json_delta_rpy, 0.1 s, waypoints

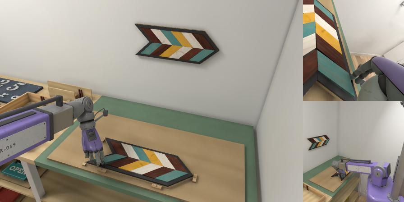R 474 -271 52, 6 3 -100, -89 -45 -7, 50, tips 15 15 122, 24 80 123, 6 80 122, -8 31 78, -18 32 70. Base. Camera -228 -493 775, 85 0 -53, 1 -100 2

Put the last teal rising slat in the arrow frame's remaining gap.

{"arm": {"position": {"x": 3.2, "y": -3.0, "z": -0.6}, "rotation": {"roll": 0.1, "pitch": 0.1, "yaw": 0.0}, "thumb": {"thumb_x": 0.1, "thumb_y": 0.1, "thumb_z": 0.0}, "index": {"index_x": 0.0, "index_y": 0.1, "index_z": 0.0}, "middle": {"middle_x": -0.1, "middle_y": -0.4, "middle_z": 0.0}, "ring": {"ring_x": 0.0, "ring_y": -0.2, "ring_z": -1.2}, "little": {"little_x": 0.3, "little_y": 0.3, "little_z": 0.6}}, "base": {"forward": -0.2, "left": -0.5, "turn_left": 0.0}}
